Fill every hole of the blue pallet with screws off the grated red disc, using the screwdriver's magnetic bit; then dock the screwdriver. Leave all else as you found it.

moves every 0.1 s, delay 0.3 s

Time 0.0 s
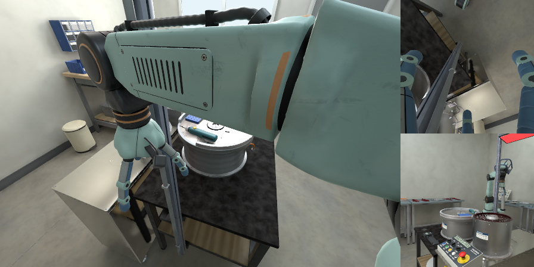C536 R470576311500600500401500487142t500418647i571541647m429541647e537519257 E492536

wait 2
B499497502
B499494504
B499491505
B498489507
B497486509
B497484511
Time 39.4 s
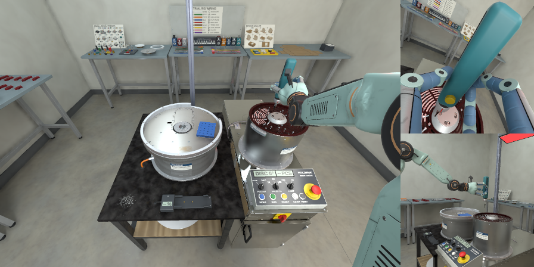C543 R590580404521512597598500479023t500467646i507511641m492511641e559525275 E499543

R500502500
hold
hold
R500499495
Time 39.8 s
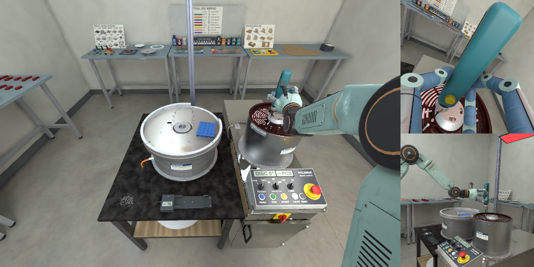C543 R590587404521511597598500479023t500467646i507511641m492511641e560526278 E499543

R500499490500501500500
R499499483
R498499478
R499499481
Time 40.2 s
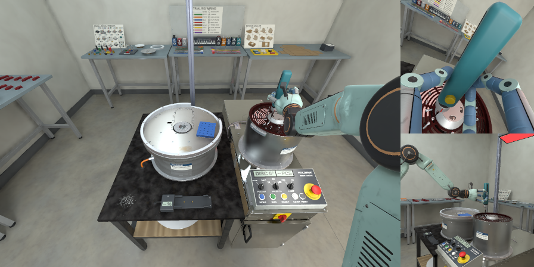C543 R590587402521512597598500478023t500467646i507511641m492511641e560526276 E499543

R500499488500501501500
R500499494
R499500498500500500500
R500500500
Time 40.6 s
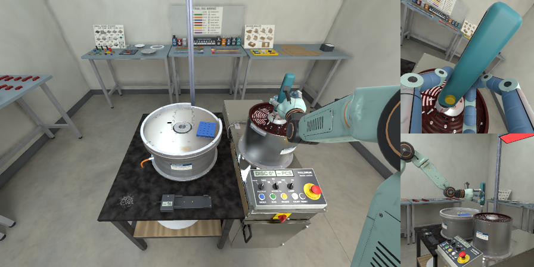C543 R590587395522512597597500478023t500467646i507511641m492511641e559523272 E499543

hold
hold
hold
R499501499
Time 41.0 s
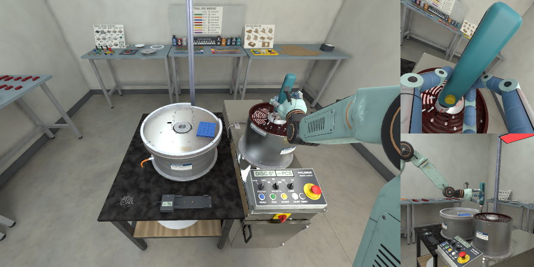C543 R590587394522512597597500478023t500467646i507511641m492511641e559522271 E499543

R499503499
R499504499
R499505500
R500505500
R500504500
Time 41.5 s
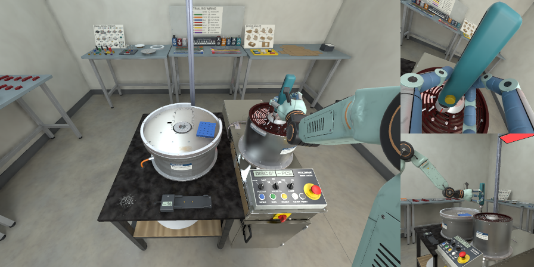C543 R590588394522512597597500478023t500467646i507511641m492511641e559523272 E499543

R500502500
R500502500
R500502499
hold
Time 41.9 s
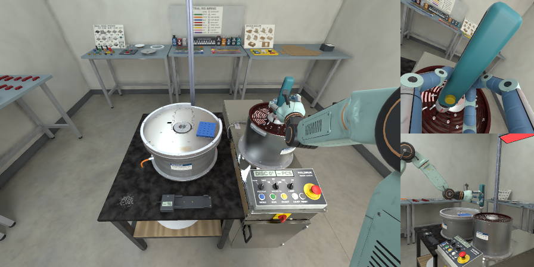C543 R589590394522512597597500478023t500467646i507511641m492511641e559523273 E499543

R500501500
hold
R500501500
hold
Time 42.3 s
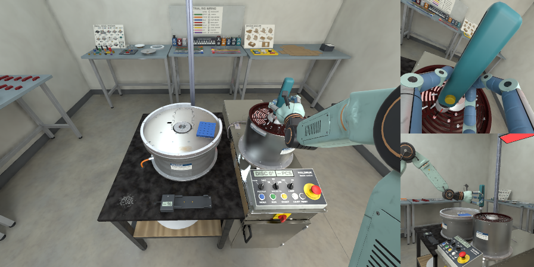C543 R589591394522512597597500478023t500467646i507511641m492511641e559524274 E499543

hold
R500500500
R500501500
R500501500
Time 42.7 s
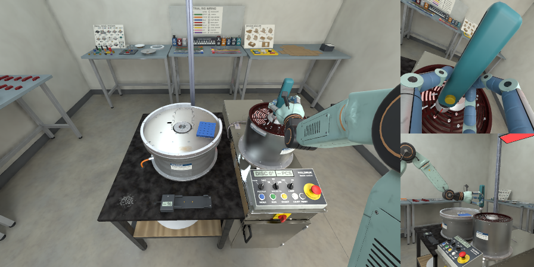C543 R589591394522512597597500478023t500467646i507511641m492511641e559524274 E499543

hold
R500501499
hold
R500500500
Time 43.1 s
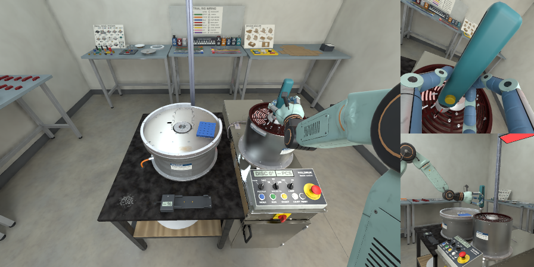C543 R590592394522512597597500478023t500467646i507511641m492511641e559524274 E499543

R500500500
R500501500
hold
R500500500
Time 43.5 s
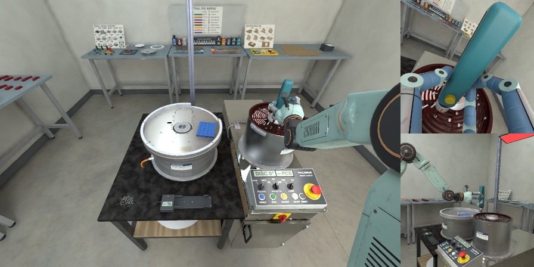C543 R590592394522512597597500478023t500467646i507511641m492511641e559524274 E499543

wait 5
R500499500
R500496500
R500492500
R500483499
R498476500
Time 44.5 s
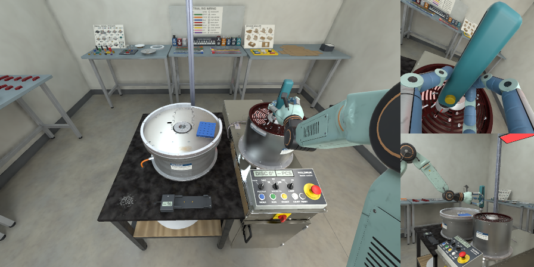C543 R590592394522512597597500478023t500467646i507511641m492511641e559524274 E499543

R488471503500498500500
R477471507500496500500
R465481510500494500500
R456493512500492500500
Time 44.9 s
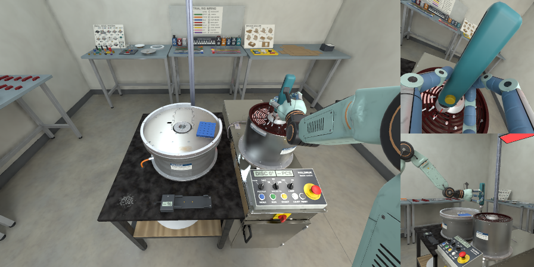C543 R589584394522512597598500478023t500467646i507511641m492511641e558521269 E499543

R453499514500491500500
R453500514501491500500
R453502513501491500500
R453504513500491501500
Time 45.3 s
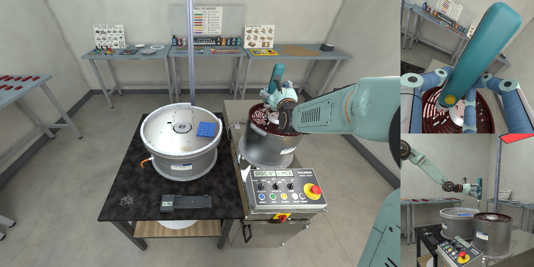C543 R572578399512512598599500488023t500467646i507511641m492511641e554521268 E499543

R453505513500491501500
R454506513500491500500
R453508513500492500500
R454510513500492500500
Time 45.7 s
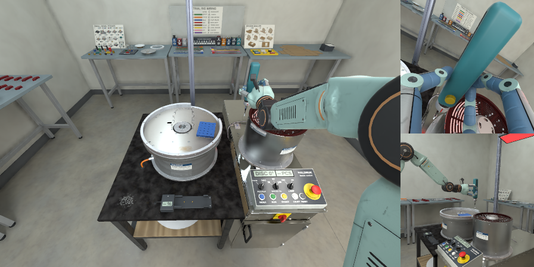C543 R551579405500512599600501500023t500467646i507511641m492511641e551523273 E499543

R454511513500492500500
R455512512500493500500
R455514512500493500500
R458516512500493500500
